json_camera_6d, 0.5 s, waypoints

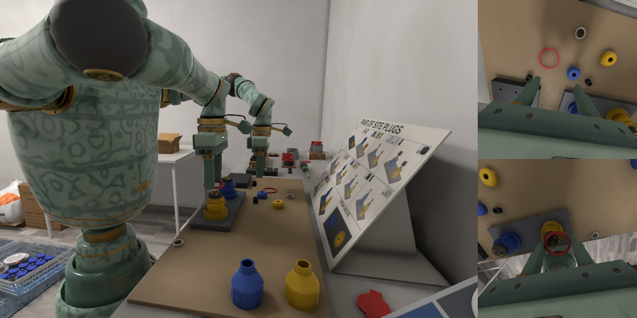R -61 52 580, 0 98 22, -19 21 -96, 51. L 73 40 793, 0 98 22, -19 22 -96, 65. Camera 303, -1 -98 -22
{"right": {"position": [-0.061, 0.052, 0.580], "rotation": [0.982, 0.039, -0.187, -0.191, 0.212, -0.958], "gripper": 0.051}, "left": {"position": [0.073, 0.040, 0.793], "rotation": [0.982, 0.042, -0.185, -0.189, 0.217, -0.958], "gripper": 0.065}}

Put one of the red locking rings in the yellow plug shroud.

{"right": {"position": [-0.061, 0.073, 0.600], "rotation": [0.982, 0.037, -0.188, -0.191, 0.218, -0.957], "gripper": 0.041}, "left": {"position": [0.108, 0.074, 0.823], "rotation": [0.979, 0.042, -0.198, -0.203, 0.216, -0.955], "gripper": 0.065}}
